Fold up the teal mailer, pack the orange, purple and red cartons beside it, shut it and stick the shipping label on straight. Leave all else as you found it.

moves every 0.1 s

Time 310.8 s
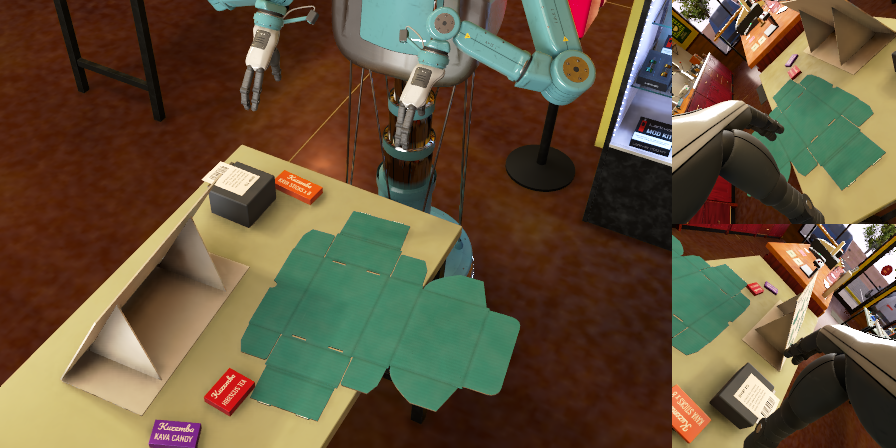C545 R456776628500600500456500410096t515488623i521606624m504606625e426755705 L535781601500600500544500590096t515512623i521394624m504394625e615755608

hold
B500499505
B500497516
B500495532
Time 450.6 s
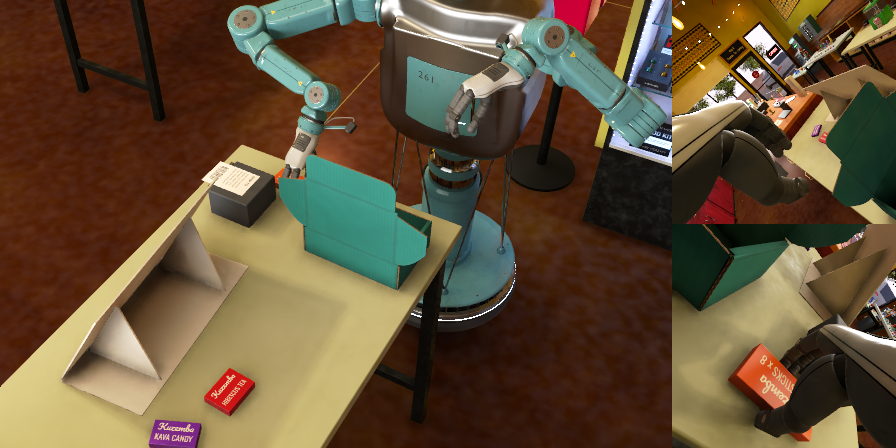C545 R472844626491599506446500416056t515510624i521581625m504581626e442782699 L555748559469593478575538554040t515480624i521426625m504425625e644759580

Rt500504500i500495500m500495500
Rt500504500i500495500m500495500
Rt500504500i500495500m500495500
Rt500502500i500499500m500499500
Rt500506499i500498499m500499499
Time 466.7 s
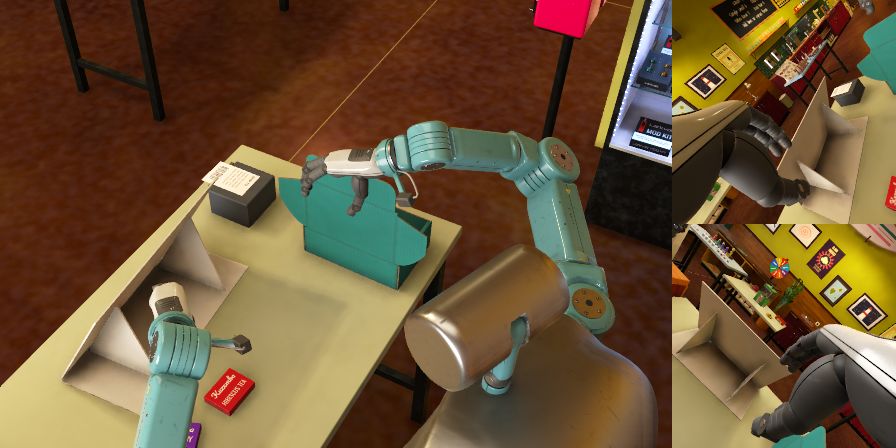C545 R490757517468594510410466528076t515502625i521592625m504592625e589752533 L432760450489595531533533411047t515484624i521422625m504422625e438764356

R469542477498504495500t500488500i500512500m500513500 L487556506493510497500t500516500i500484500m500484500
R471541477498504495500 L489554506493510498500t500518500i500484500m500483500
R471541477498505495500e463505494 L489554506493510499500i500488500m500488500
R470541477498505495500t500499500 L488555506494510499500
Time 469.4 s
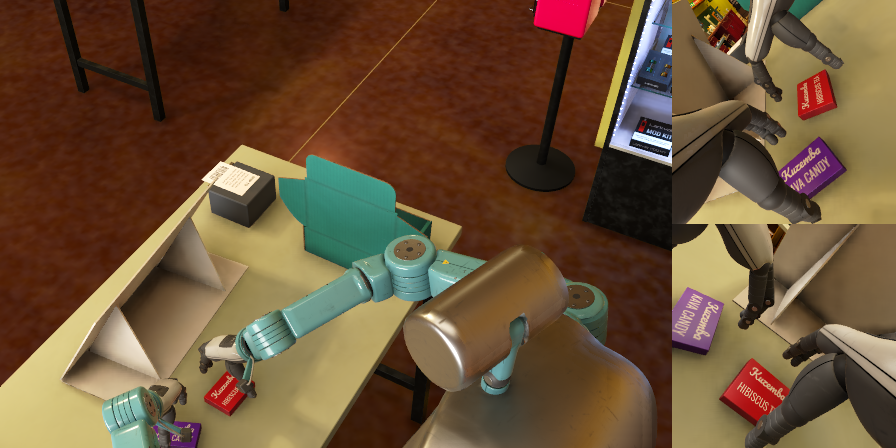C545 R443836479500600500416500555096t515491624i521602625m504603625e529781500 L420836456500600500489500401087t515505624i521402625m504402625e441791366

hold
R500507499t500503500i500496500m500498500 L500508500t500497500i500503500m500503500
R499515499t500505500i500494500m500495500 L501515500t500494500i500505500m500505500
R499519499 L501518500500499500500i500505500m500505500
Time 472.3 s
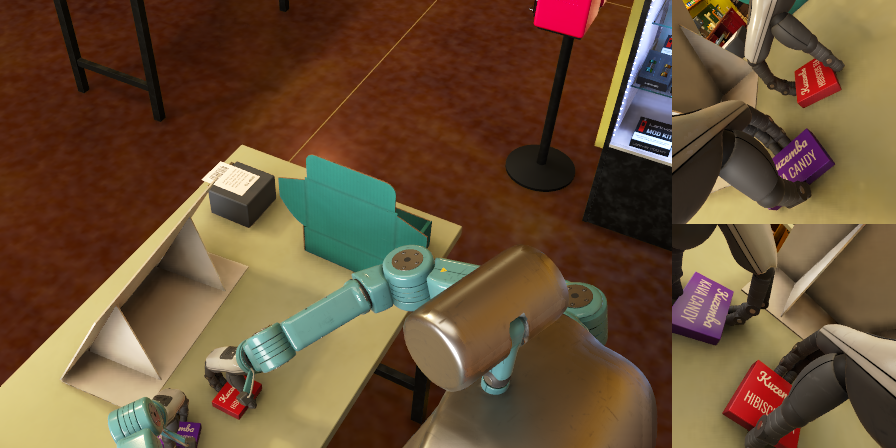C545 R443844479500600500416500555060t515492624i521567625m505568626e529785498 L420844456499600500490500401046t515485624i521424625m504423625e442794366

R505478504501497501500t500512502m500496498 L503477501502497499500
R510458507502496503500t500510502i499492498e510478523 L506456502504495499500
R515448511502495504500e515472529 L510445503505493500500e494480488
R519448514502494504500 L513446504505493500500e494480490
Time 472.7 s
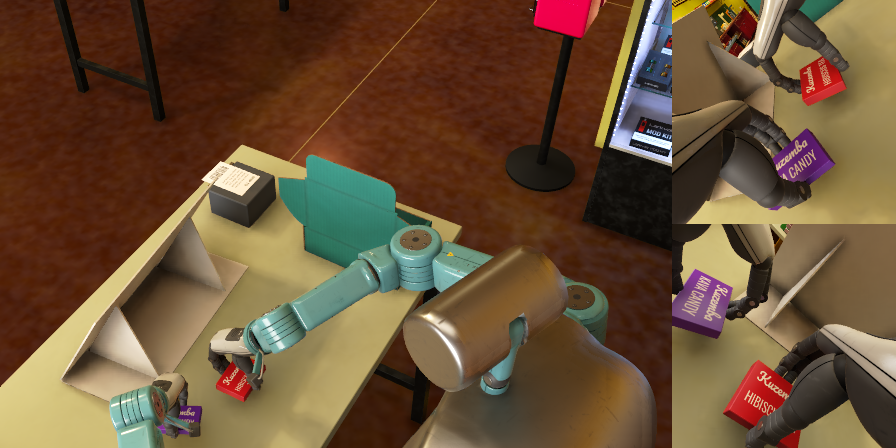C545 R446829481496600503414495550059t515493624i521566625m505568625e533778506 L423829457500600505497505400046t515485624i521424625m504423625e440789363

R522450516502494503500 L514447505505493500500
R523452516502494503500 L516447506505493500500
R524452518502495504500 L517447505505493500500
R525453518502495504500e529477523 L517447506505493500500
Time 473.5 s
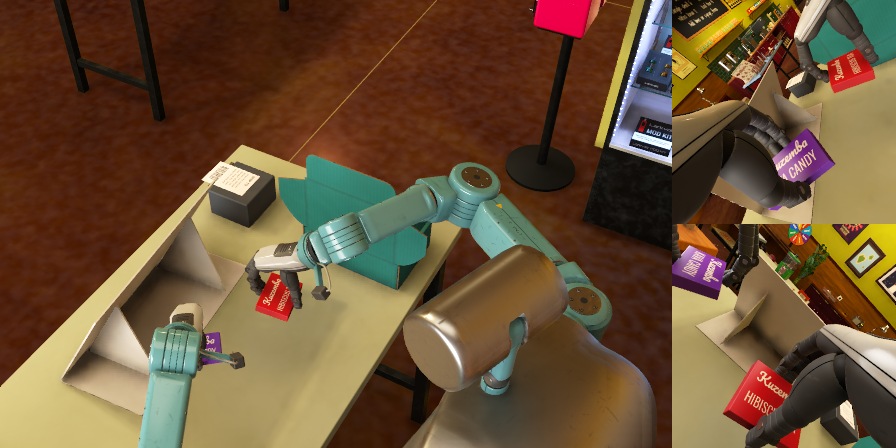C545 R467789497484598506408482535059t515493624i521566625m504568625e557759526 L437784462496598519517519403046t515485624i521424625m504423625e437774365

R527454520502494504500 L520448507505494501500
R527456520502494504500 L520449507505494501500
R527456521501494504500 L520449508505493501500
R528456521501495504500 L520451507504493501500
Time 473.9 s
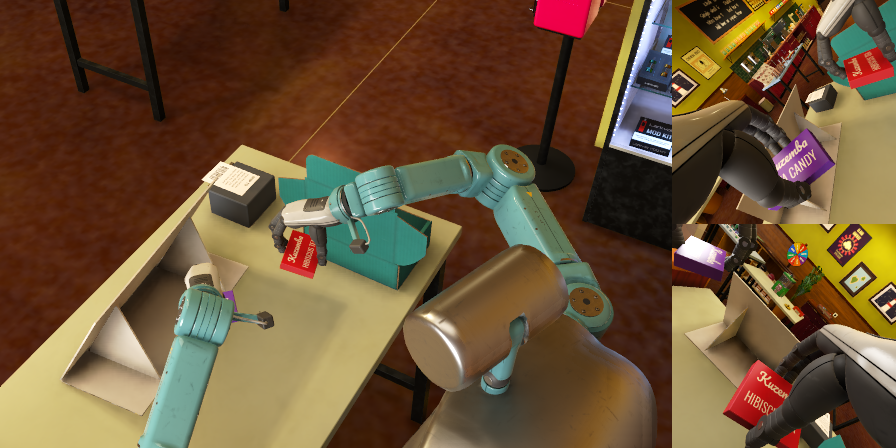C545 R478770505477597507407476526059t515493624i521566625m504568625e572754531 L445762466493596526526527407046t515485624i521424625m504423625e437763373

R529456521501495504500 L517460506503494501500e504472516
R527458520501495504500 L512471504503496501500
R522465516501495503500 L505484502
R515475511500496502500
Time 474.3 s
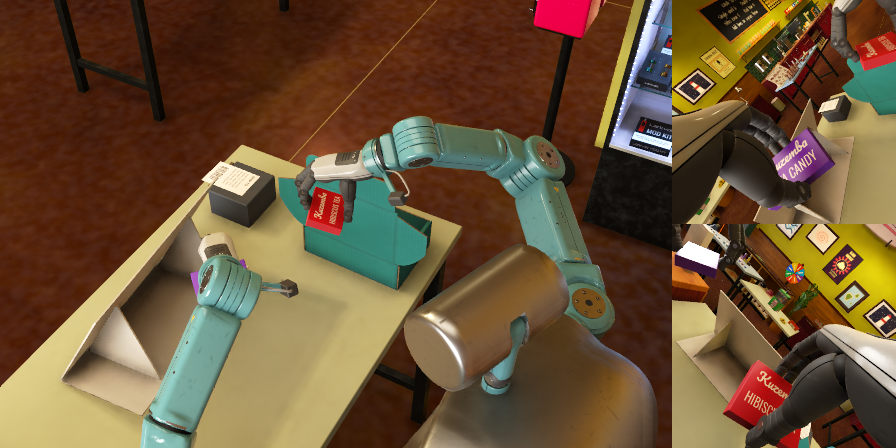C545 R489752513470595506407470519059t515493624i521566625m504568625e583750532 L450749468490595529532531410046t515485624i521424625m504423625e439755379

R507487506
R502496502500500500500
hold
R500500500
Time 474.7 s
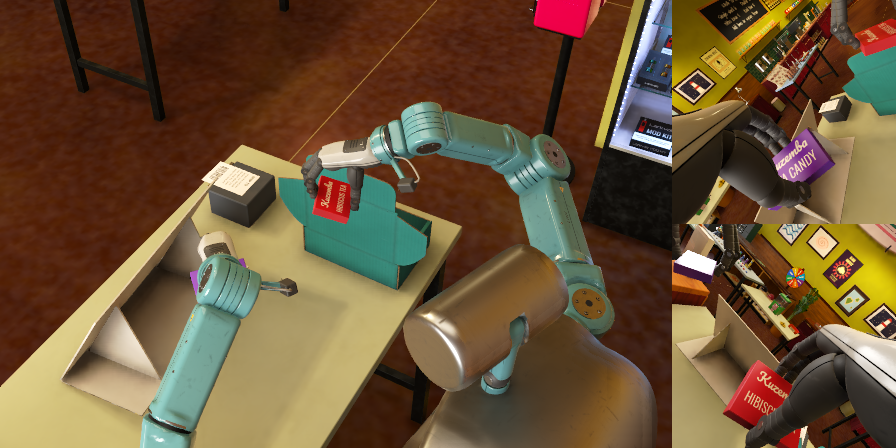C545 R491749515470595506406469517059t515493624i521566625m504568625e585750532 L450749468490595529532531410046t515485624i521424625m504423625e439755379

Rt499510502i500494499m500498500
B500498501
B499493504
B498487508
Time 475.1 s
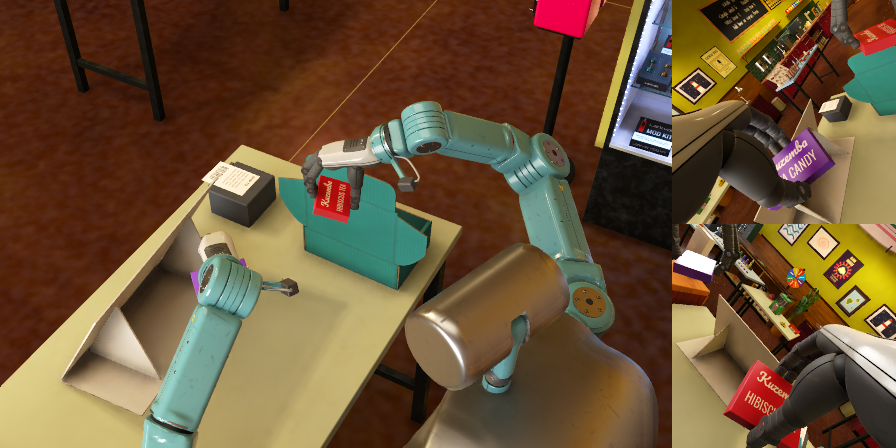C545 R491749516470595506406469517059t514493625i521566626m504568626e585750533 L451749468490595529532531410046t515485624i521424625m504423625e440755379

B496481511
B496476514
B495471517
B495466520
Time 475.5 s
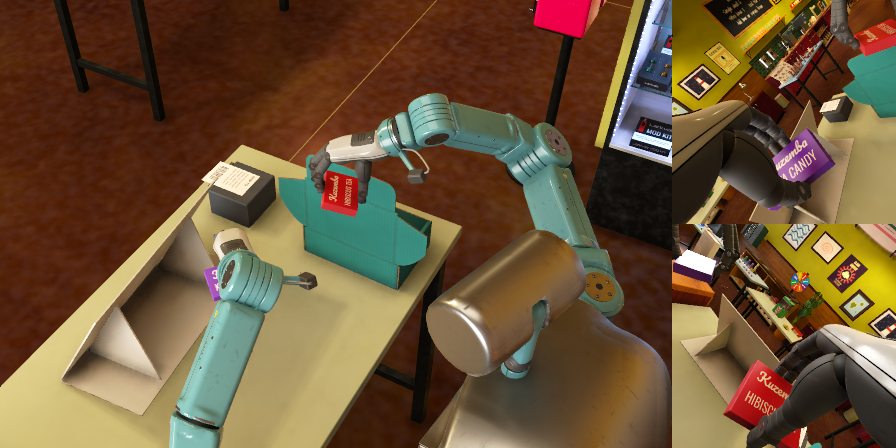C545 R494749519470595504406469512059t514493625i521566626m504568626e587750540 L456749470488595528536531412046t515485624i521424625m504423625e448755380

B494461523
B493457525
Rt501509502i500493498m500497499 B492453528
B492449530
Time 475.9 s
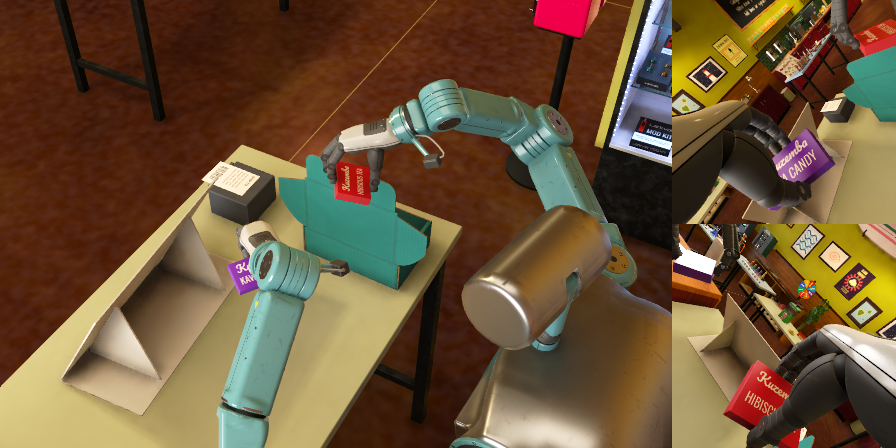C545 R500749526469595502405469505059t514493625i521566625m504568626e591750554 L466749474486595527543531415046t515485624i521424625m504423625e464755383

B492445532
B492441534
B491438536
B491436538
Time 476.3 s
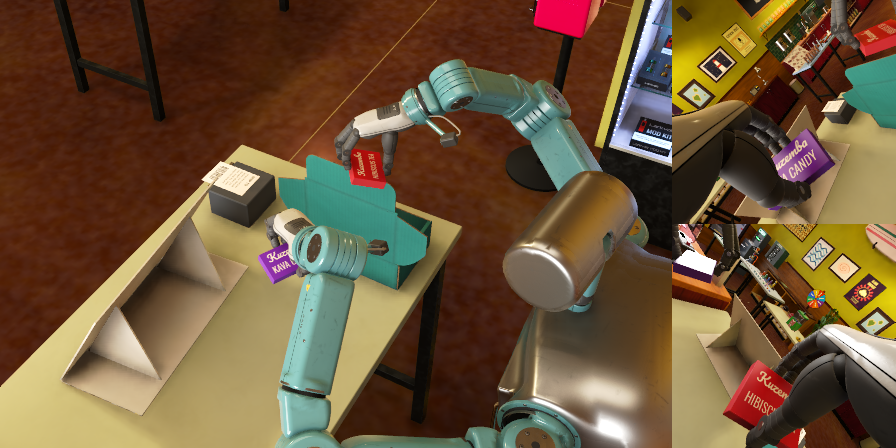C545 R506749536469595498405469494059t515493624i521566625m504568626e593750573 L478749480483595526552531420046t515485624i521424625m504423625e486755390

B490434539
L500500500 B490431540
B490429541
B490429542
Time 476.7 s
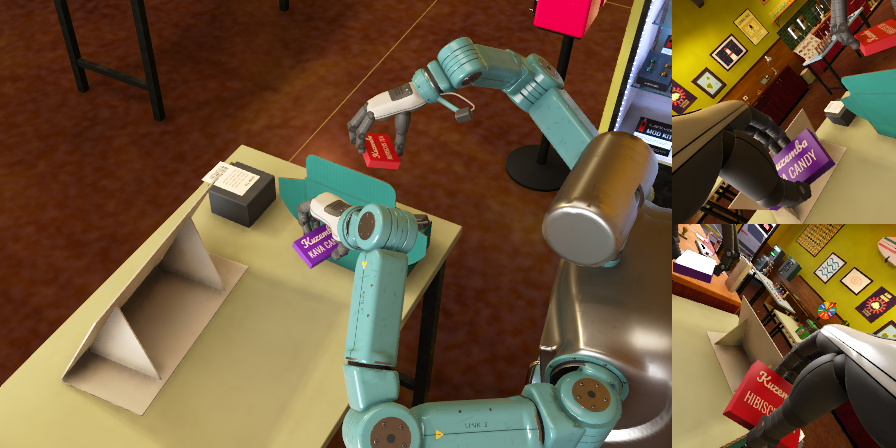C545 R513749548470595495406469483059t515493624i521566625m504568626e594750595 L492749490480595523562531428046t515485624i521424625m504423625e510755401

B490428542
B490428543
B490428543
B490429542
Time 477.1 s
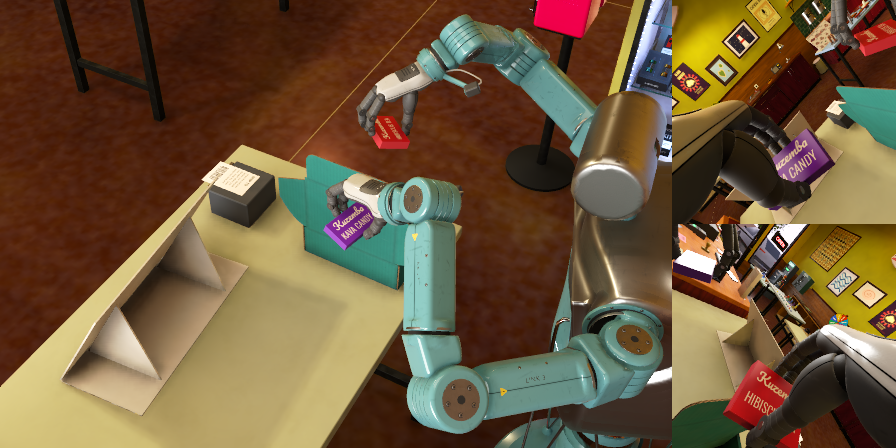C545 R517749562471595491410469470059t515493624i521566625m504568626e592750619 L504749501477595521571531436046t515485624i521424625m504423625e534755415

B490429541
B491431540
Rt502509502 B491432539
B491435538
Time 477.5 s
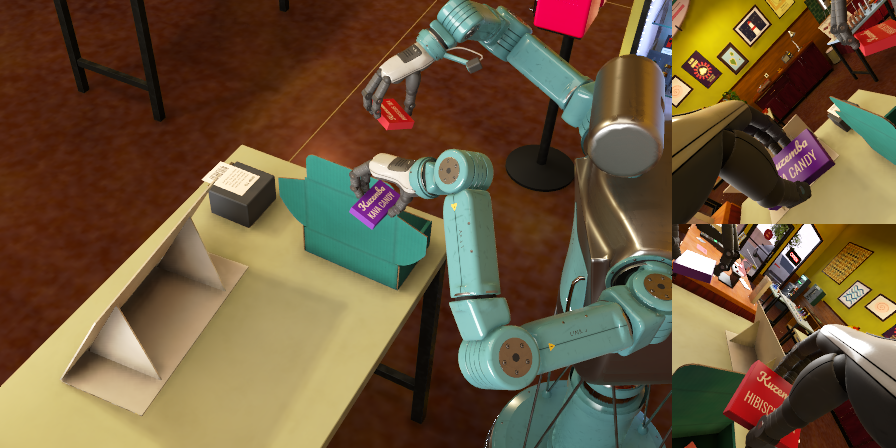C545 R519749575472595487414469459059t515493624i521566625m504568625e586750642 L514749513475595518578531446046t515485624i521424625m504423625e554755432

B491437537
B491440536
B491443534
B492447531
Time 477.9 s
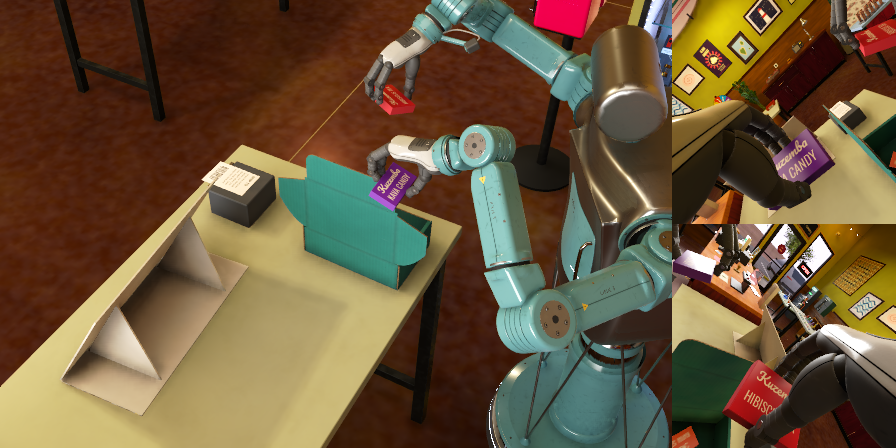C545 R520749587474595484419469450059t516493625i521566625m504568625e580750660 L522749524473595515584531454046t515485624i521424625m504423625e571755448

B493451528
Rt499509502 B493455526
B493460524
B494464522
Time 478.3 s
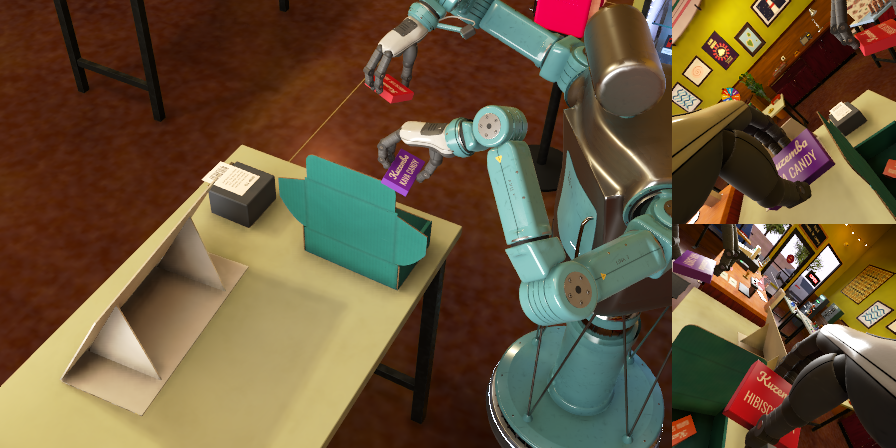C545 R520749595475595482423469444059t515492624i521566625m504568625e573750674 L527749533472595512587531461046t515485624i521424625m504423625e582755462

B495469519
B496474515
B497479512
B497484509
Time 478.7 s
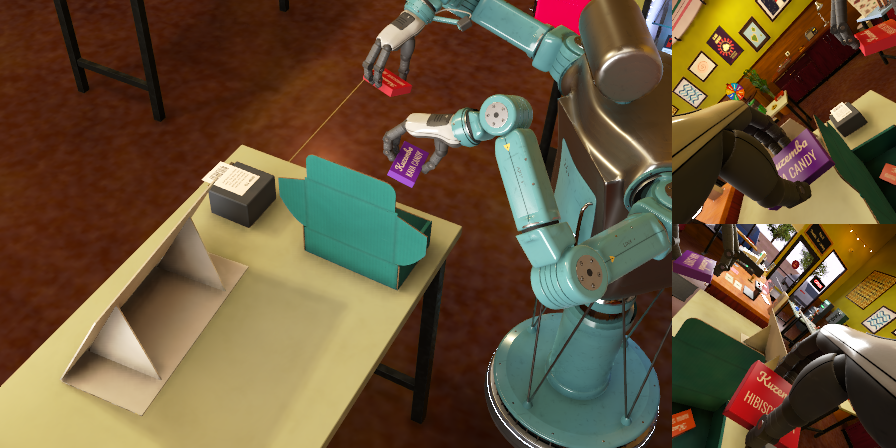C545 R520749600476595481426469441059t515492624i521566625m504568625e569750682 L529749538472595511589531465046t515485624i521424625m504423625e588755470

B498490506
B499496503
B500497503
B500491507
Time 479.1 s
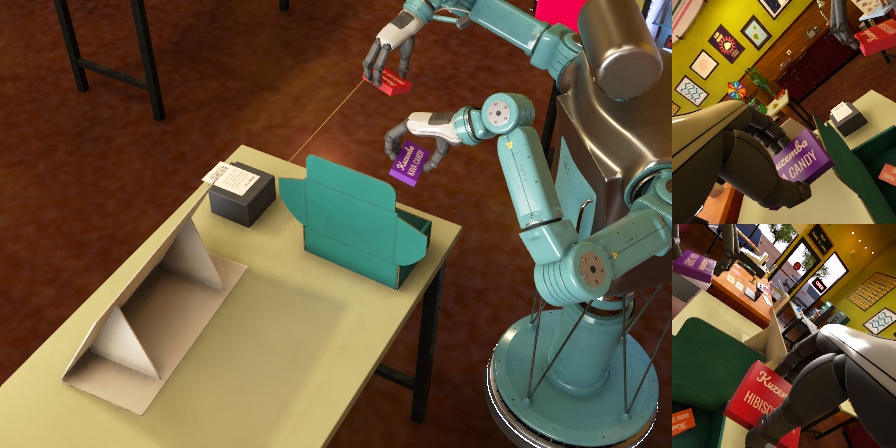C545 R520749600476595481426469440059t515492624i521566625m504568625e567750684 L530749539471595511589531466046t515485624i521424625m504423625e590755473

B500483514
B499475522
B499467528
B499460534
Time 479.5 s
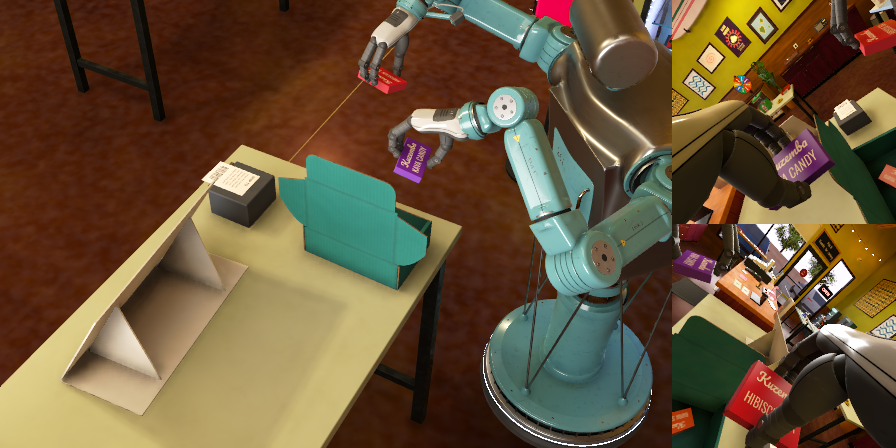C545 R517749602477595479431469435059t515492624i521566625m504568625e560750688 L531749541471595509591531473046t515485624i521424625m504423625e595755479

B500454540
B500448545
B501443549
B501439552
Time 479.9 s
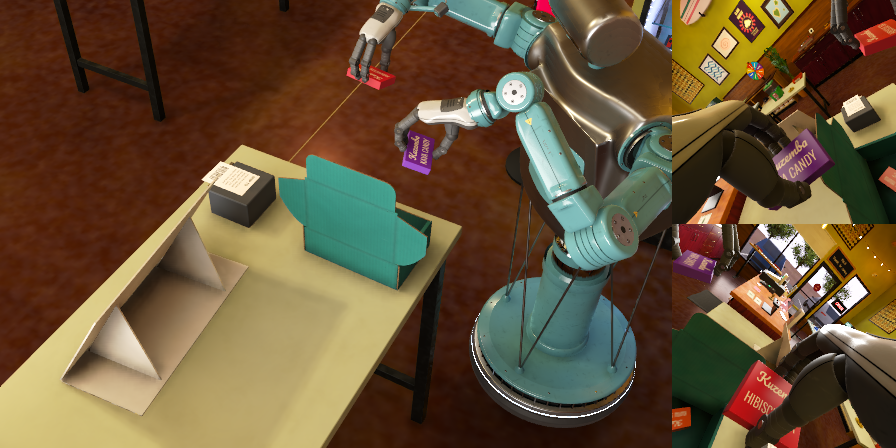C545 R511749605481595476441469426059t515492624i521566625m504568625e543750696 L534749547470595505594531486046t515485624i521424625m504423625e606755493

B501435555
B501432558
B501431560
B501431560
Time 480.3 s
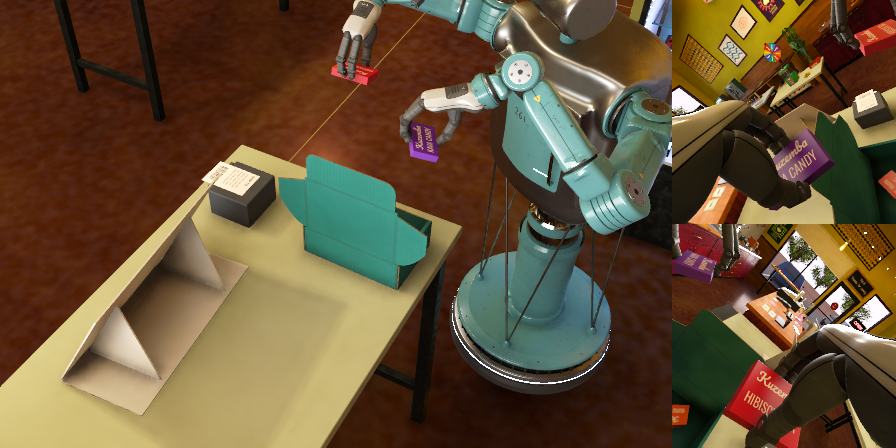C545 R504749608485595473455469416059t515492624i521566625m504568625e519750702 L537749555469595499595531503046t515485624i521424625m504423625e617755514

B501431560
B501432559
B501434557
B501436555
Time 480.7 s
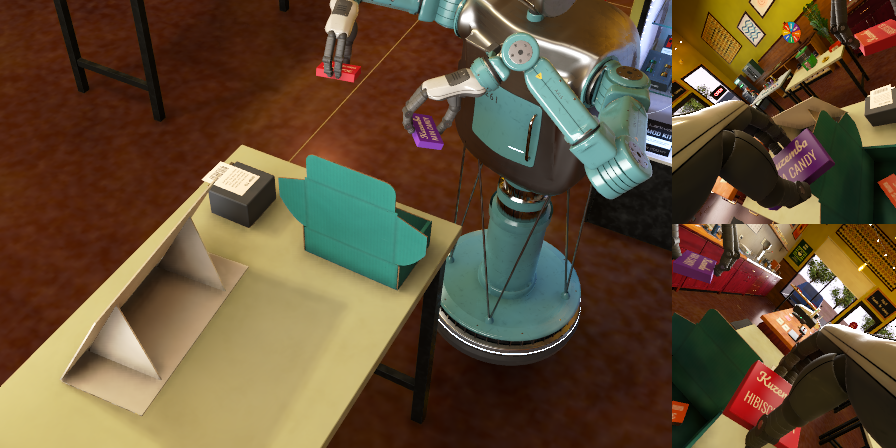C545 R496749609490595471471469409059t515492624i521566625m504568625e494750705 L538749563470595494593531520046t515485624i521424625m504423625e624755537

B501440552
B501445548
B500451543
B500457537
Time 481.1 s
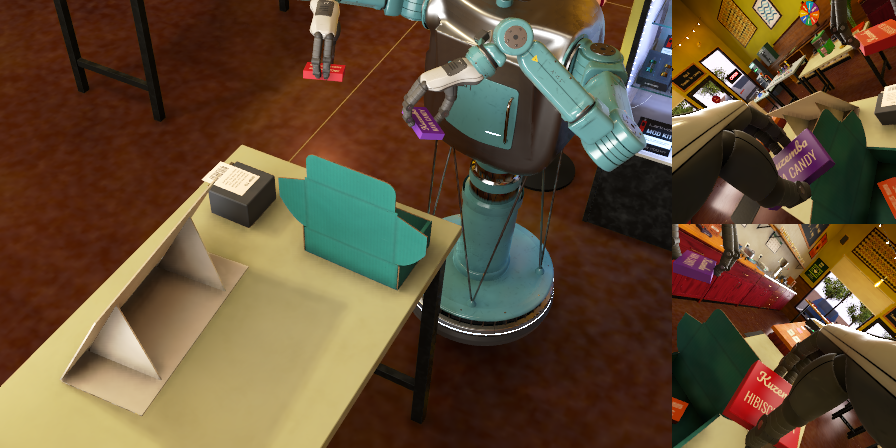C545 R489749609495595470484469406059t515492624i521566625m504568625e473750703 L537749569471595489589531533046t515485624i521424625m504423625e627755557

B500463531
B499470526
B499478519
B500486512
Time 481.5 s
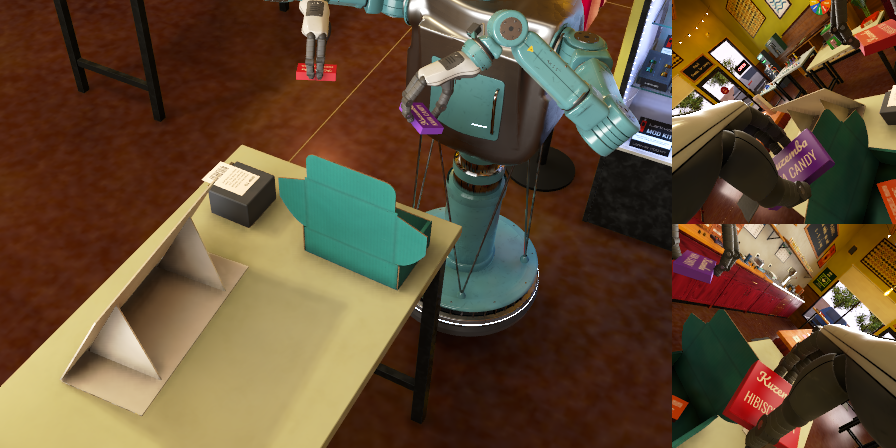C545 R486749609497595469491469405059t515492624i521566625m504568625e461750701 L537749572472595487587531539046t515485624i521424625m504423625e627755568

B500494506
hold
hold
hold
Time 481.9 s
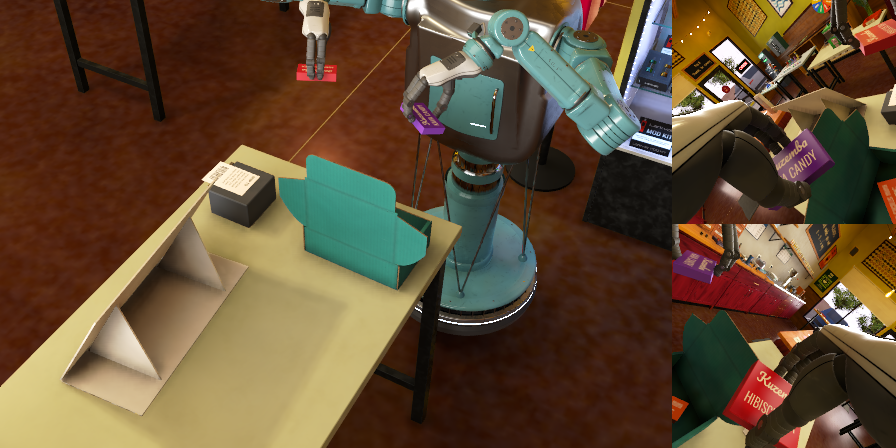C545 R486749608497595469491469405059t515492624i521566625m504568625e460750700 L537749572472595487586531540046t515485624i521424625m504423625e627755569

hold
hold
hold
L495521503501500498500
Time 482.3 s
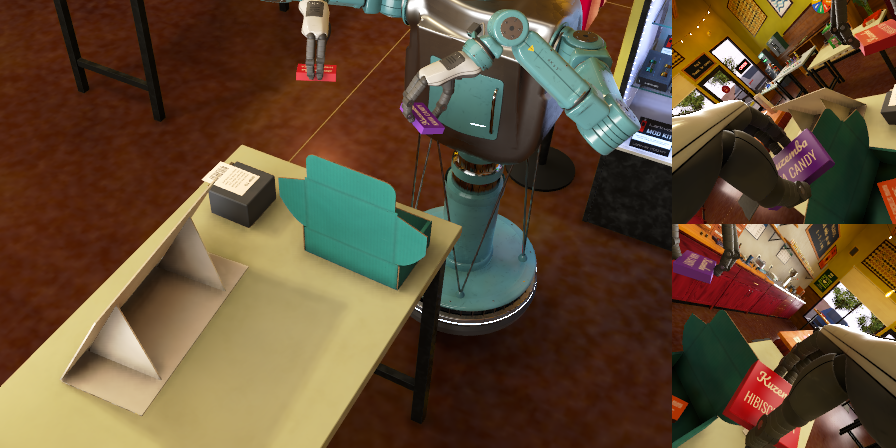C545 R486749608497595469491469405059t515492624i521566625m504568625e460750700 L537749572472595487587531540046t515485624i521424625m504423625e627755569

L488544507502500496500
L482554507502500495500
L480553506502500495500
L480552505503501495500
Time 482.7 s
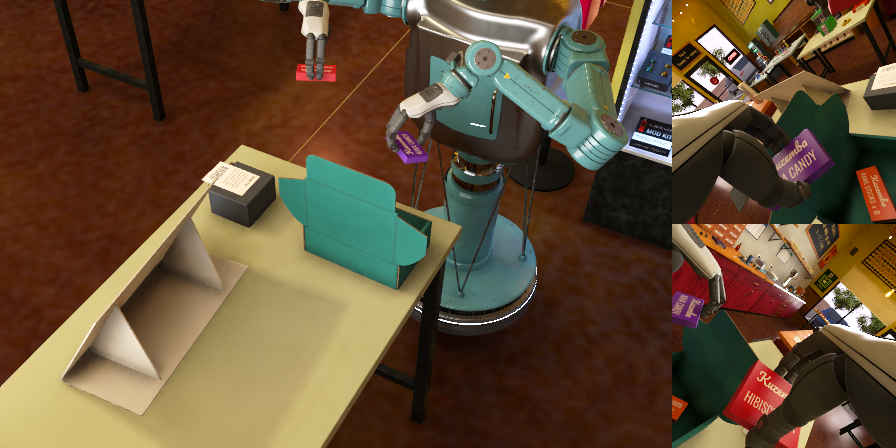C545 R486749608497595469491469405059t515492624i521566625m504568625e460750700 L531769575479597490588524541046t515485624i521424625m504423625e623764568

L479552504503501495500
L479552503502500495500e486520503
L480552502502500495500
L481552502502500495500
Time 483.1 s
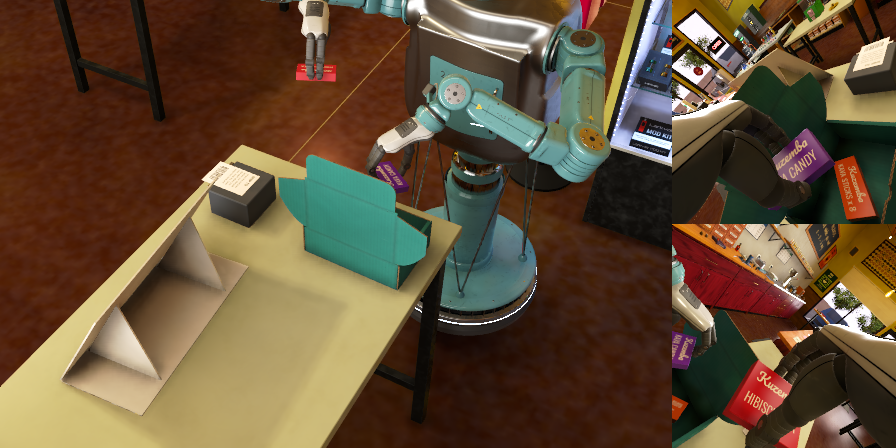C545 R486749608497595469491469405059t515492624i521566625m504568625e460750700 L521795576487599494590514541046t515485624i521424625m504423625e617773570

L481553501502500495500
L482553500502500495500
L484554499502500495500
L486554498502500495500e488520508
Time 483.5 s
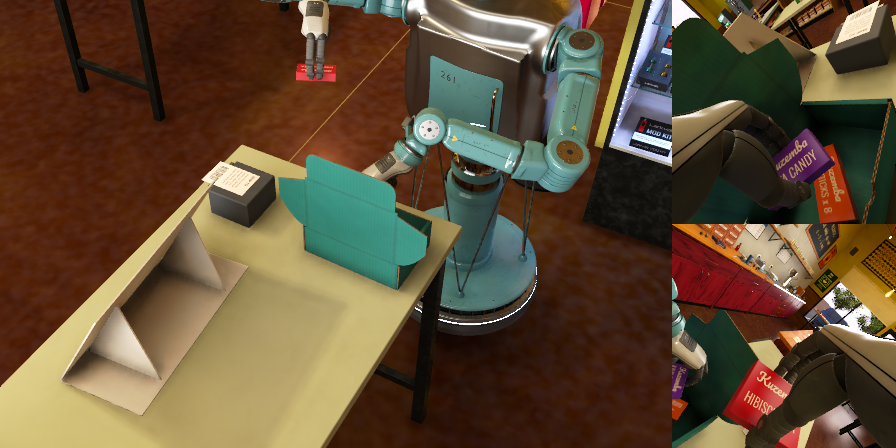C545 R486749608497595469491469405059t515492624i521566625m504568625e460750700 L514818576495600497591506541046t516485624i521424625m504423625e610783573

L488553497502500496500e489518509
L492543496502500496500
L495532497
L498520498501500499500
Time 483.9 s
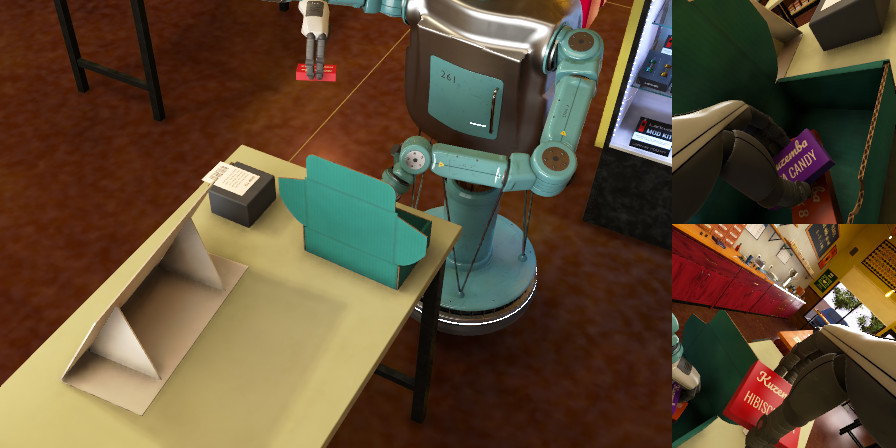C545 R486749608497595469491469405059t515492624i521566625m504568625e460750700 L511835575500600500591500541046t516485624i521424625m504423625e606790576

L500512499
L500508500
L500507500
L500504500t500489498i499506499
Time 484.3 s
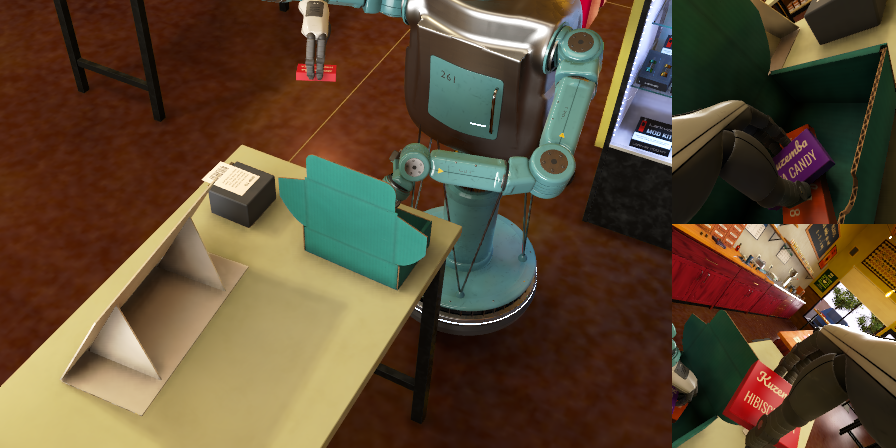C545 R486749608497595469491469405059t515492624i521566625m504568625e460750700 L511838575500600500591500541046t515485624i521424625m504423625e606792577

L500501500
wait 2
Lt500494500i500503500m500502500
Lt500500501i501500500m501500500
Lt500501500i500499500m500499500
Lt500501500i500498500m500498500
Lt500502500i500498500m500498500
Lt500502500i500497500m500497500
Lt500506500i500493500m500493500
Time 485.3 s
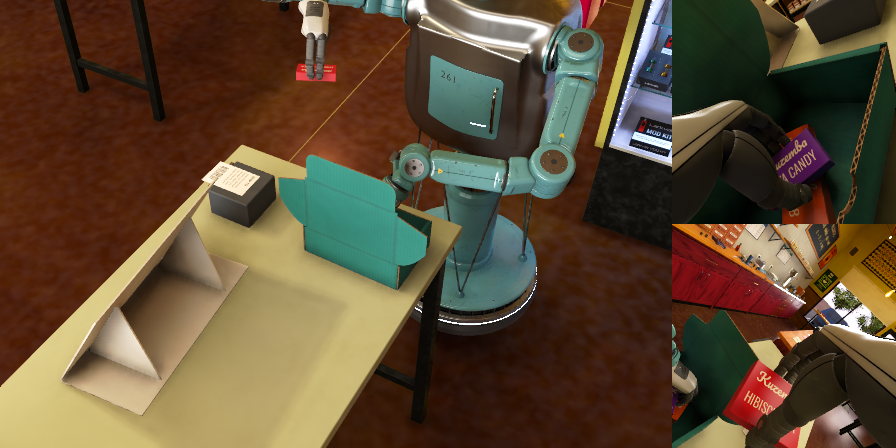C545 R486749608497595469491469405059t515492624i521566625m504568625e460750700 L511838575500600500591500541052t515488624i521421625m504421625e606792577

Lt500504500
hold
hold
hold
hold
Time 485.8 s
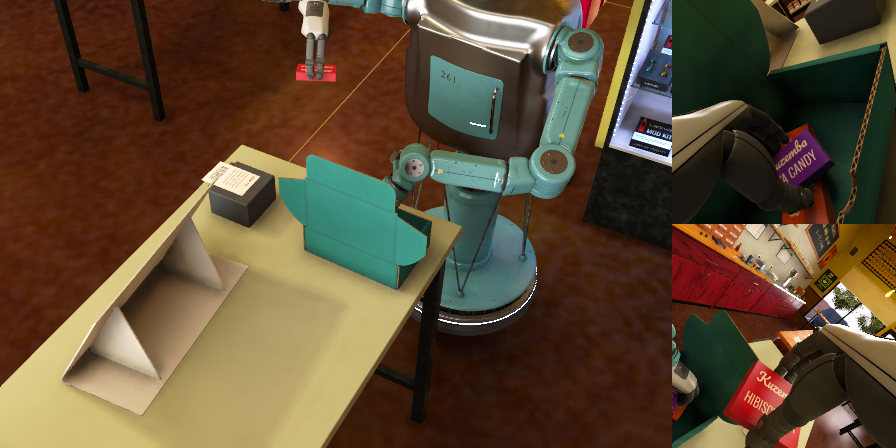C545 R486749608497595469491469405059t515492624i521566625m504568625e460750700 L511838575500600500591500541062t515492625i521415625m504414625e606792577

R504509494501499500500 L500493500
R512525484503498500500 L500482500
R518538477505498500500 L503469499500498501500
R519542475505498499500 L507458498501494503500
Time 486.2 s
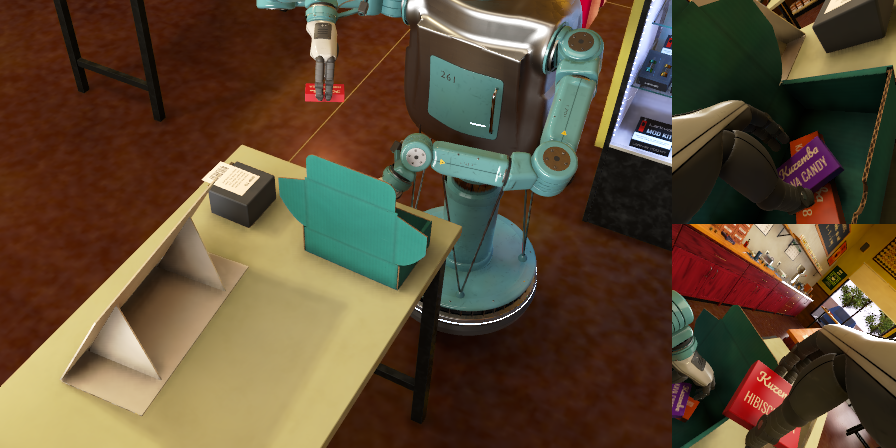C545 R491761601498597474494474404059t515492624i521566625m504568625e461752695 L512829575499600500590501543062t515492625i521415625m504414625e607789576

R519543475505497499500 L513452497501491505500e512481489
R518543475505497500500 L521453496501489505500e519480488
R518543475505498500500 L528456492501489505500
R518542476504498500500 L532459489502489505500
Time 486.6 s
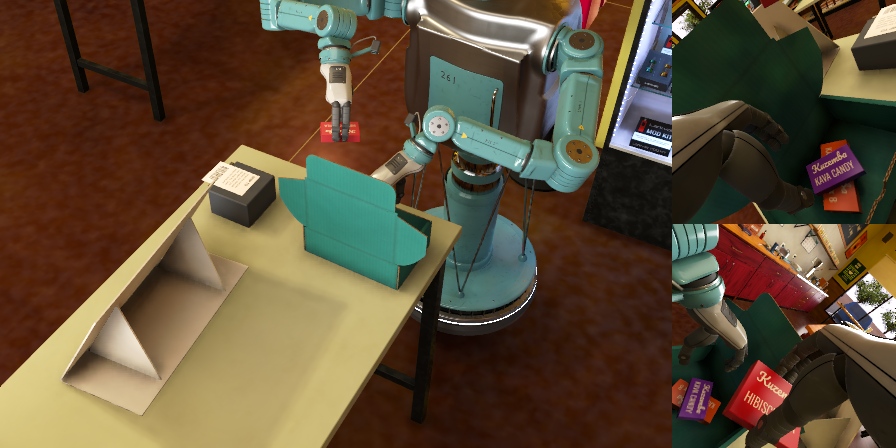C545 R499779591499598482497481402059t515492624i521566625m504568625e463759684 L521809572491600501582507557062t515492625i521415625m504414625e614782572

R517544477504497500500e509514478 L534463485501490505500
R515545478505497500500 L534466480501490505500
R515545478505497500500 L532468475501489505500
R514546479504498500500 L527470469501489505500
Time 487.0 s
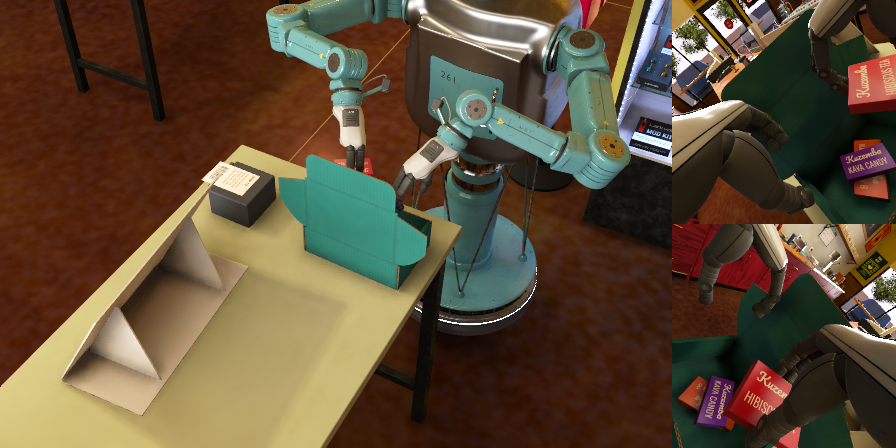C545 R506798582500599489502489401059t515492624i521566625m504568625e468765675 L535795563482598500571512569062t515492625i521415625m504414625e627777569

R512546480504498500500 L516472463500490505500
R511547481505497500500 L502475458499490505500
R510548482505497500500 L486480459499489505500
R508549484505498500500e516518483 L471485464499489505500
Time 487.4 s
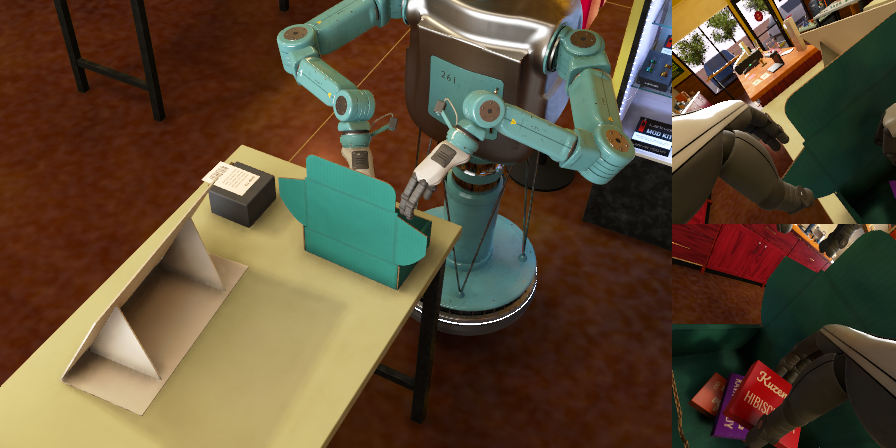C545 R511818574500600496505496400059t515492624i521566625m504568625e474775666 L533785546475597497559517579062t515492625i521415625m504414625e628773568

R505544487504498500500e514515486 L466490473499490504500
R503534490503498500500 L469495485499493504500
R502524494 L478498494498495503500
R501514498
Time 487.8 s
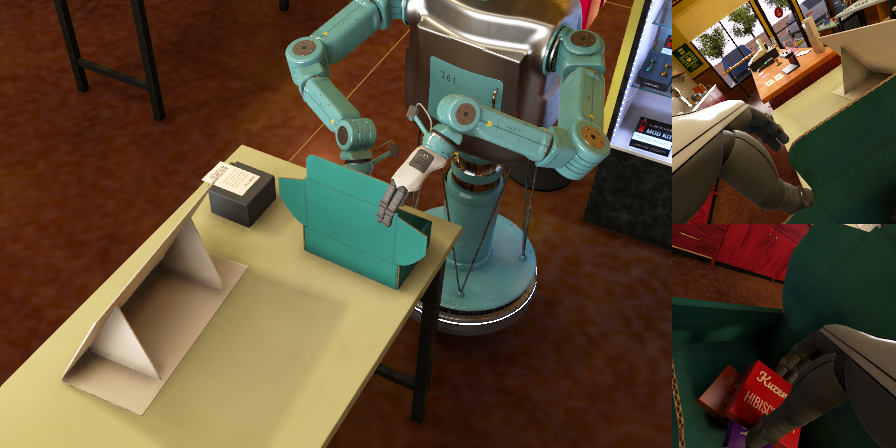C545 R512832571501600500507500400059t515492624i521566625m504568625e479780661 L522783540472596493550521584062t515492625i521414625m504414625e616771570

R500510500 L497500500
R500508500
R501507500
hold
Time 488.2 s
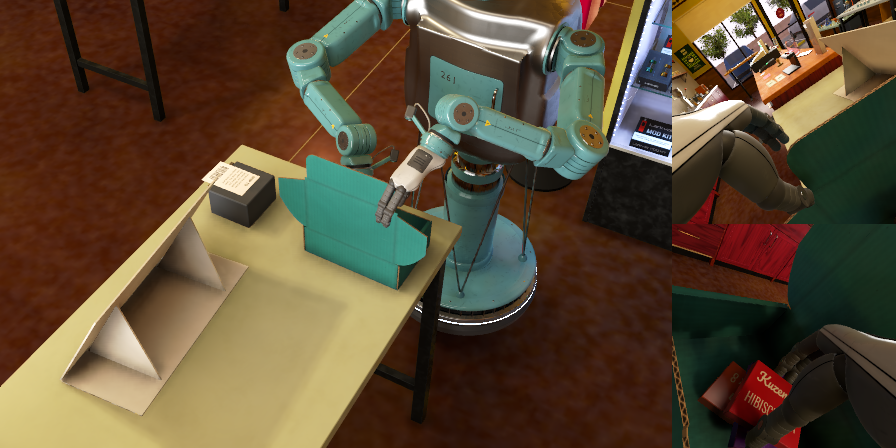C545 R512834571500600500507500400059t515492624i521566625m504568625e480782661 L522783540471596493550521584062t515492625i521415625m504414625e616771570

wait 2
Rt500507502i499496499m500499500
Rt500502501i500499500
Rt500499500i500501500m500501500
Rt500499500m500501500
Rt500499500i500502500m500502500
Rt500498500i500502500m500503500
R499500500i500508500m500507500
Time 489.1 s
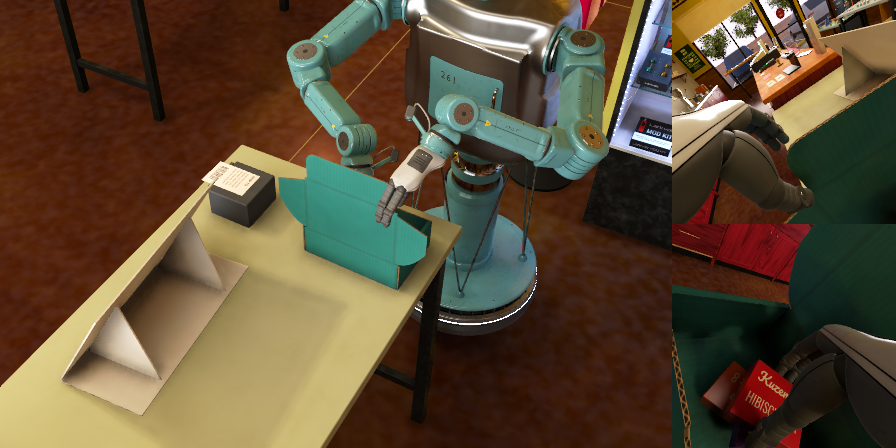C545 R512835571500600500507500400064t514490624i521568625m504570626e480783661 L522783540471596493550521584062t515492625i521414625m504414625e616771570

Ri500513500m500513500
Rt501498500i500517500m500516500
Ri500517500m500516500
Rm500513499
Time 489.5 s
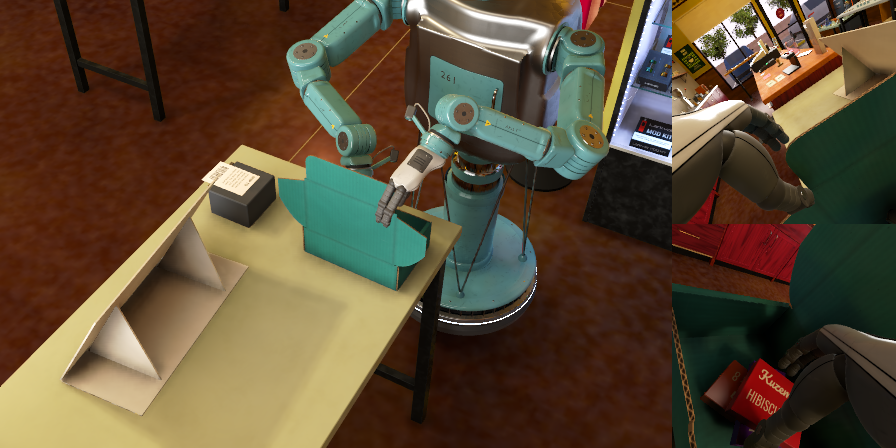C545 R512835571500600500507500400084t515488623i521586626m504587626e480783662 L522783540471596493550521584062t515492625i521415625m504414625e616771570

Rt500502501m500510499
Rt500503501
Rt500504501
Rt500504501
Rt500504501m499500500
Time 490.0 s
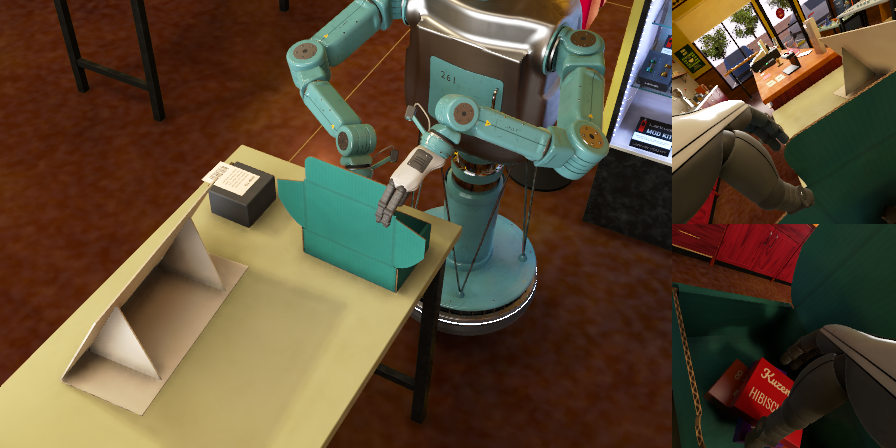C545 R512835571500600500507500400085t515493625i521592626m504596625e480783662 L522783540471596493550521584062t515492625i521414625m504414625e616771570

Rt500504500
Rt500505500m499499500
Rt500505500m500498500
Rt500504500m500498500
Rt500503500m500498500
Rm500498500
